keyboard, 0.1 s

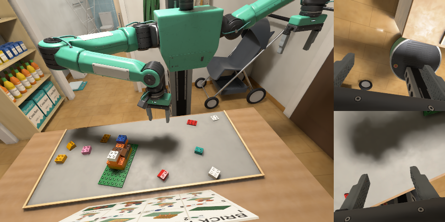R -63 446 480, 1 100 0, -97 1 25, 66. L 515 248 655, 0 100 0, -99 0 -17, 110. Base. Camera 567, -4 65 76, 100 7 0

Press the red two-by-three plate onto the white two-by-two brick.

R> d24 f6 w11 e1
